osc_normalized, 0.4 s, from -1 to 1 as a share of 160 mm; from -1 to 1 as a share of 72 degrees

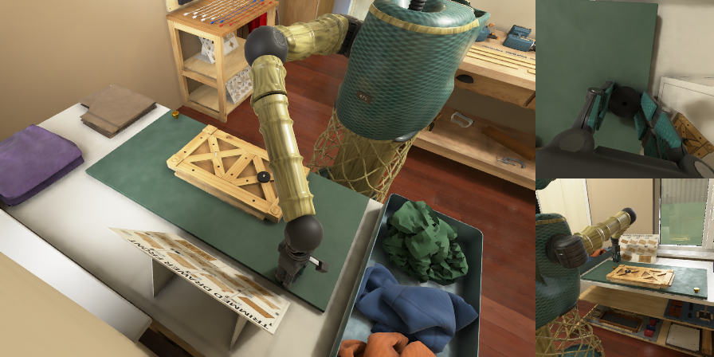R 810 206 42, 1 0 -100, 100 0 1, 46. Base. Camera 1118 338 825, -50 -41 -76, -69 72 7

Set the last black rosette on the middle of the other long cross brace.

[-0.067, -0.235, 0.327, 0.002, 0.003, -0.018, 0.34, 0.000, 0.000, 0.000]
